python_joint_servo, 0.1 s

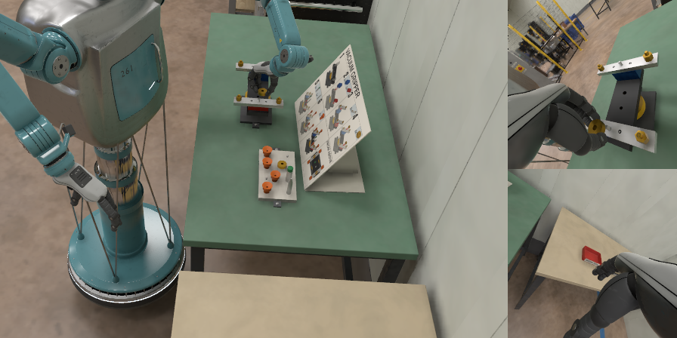R joints 9 143 -42 129 -30 5 156, 339 -455 1153, 0 0 -100, 100 0 0, 96, tips 15 -12 123, 21 106 124, 4 106 125. L joints 95 42 -113 87 -68 101 30, 389 299 1018, 0 0 -100, 97 -22 0, 22, tips 16 -29 124, 21 -65 125, 4 -66 125. Torso joints 415. Base. Camera 973 -1061 2198, -27 63 -72, 88 47 8
right.servo_j([0.162, 2.490, -0.732, 2.251, -0.517, 0.083, 2.721])
right.gripper.move(0.096)
right.move_thumb(0.015, -0.012, 0.123)
right.move_index(0.021, 0.106, 0.124)
right.move_middle(0.004, 0.106, 0.125)
left.servo_j([1.666, 0.728, -1.976, 1.520, -1.193, 1.759, 0.521])
left.gripper.move(0.022)
left.move_thumb(0.016, -0.029, 0.124)
left.move_index(0.021, -0.065, 0.125)
left.move_middle(0.004, -0.066, 0.125)
torso.move(0.415)
base.move(0.000, 0.000, 0.000)

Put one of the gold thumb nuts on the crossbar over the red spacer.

right.servo_j([0.160, 2.490, -0.731, 2.249, -0.517, 0.083, 2.721])
left.servo_j([1.630, 0.792, -1.972, 1.529, -1.148, 1.700, 0.636])
left.gripper.move(0.007)
left.move_thumb(0.017, -0.046, 0.119)
left.move_index(0.020, -0.053, 0.122)
left.move_middle(0.004, -0.060, 0.123)
